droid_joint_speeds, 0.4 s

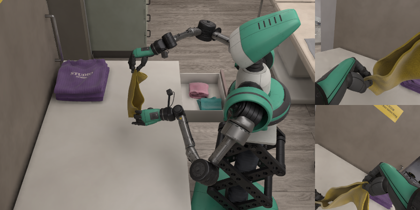R joints 98 32 -75 103 49 -68 61, 587 13 1133, 32 19 -93, 90 24 36, 0, tips 16 37 125, 22 52 126, 3 50 126, -12 46 122, -28 48 109. L joints 36 44 -56 124 -21 -73 133, 546 111 951, 73 -43 -53, -62 -75 -24, 0, tips 15 -35 124, 22 -48 125, 4 -49 127, -12 -47 122, -28 -86 110. Torso joints 253. Base. Camera 134 1310 2139, 19 -72 -67, -97 -26 1

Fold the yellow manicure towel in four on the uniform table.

[-0.15, 0.16, 0.02, 0.09, -0.03, 0.19, 0.00, 1.00, 0.000, 0.000, 0.000, 0.000, 0.000, 0.000, 0.000, 0.000, 0.000, 0.000, 0.000, 0.000, 0.000, 0.000, 0.000, 0.17, 0.28, 0.00, 0.01, 0.35, 0.31, -0.43, 1.00, 0.000, 0.000, 0.000, 0.000, 0.000, 0.000, 0.000, 0.000, 0.000, 0.000, 0.000, 0.000, 0.000, 0.000, 0.000, 0.000, 0.000, 0.000, 0.000]
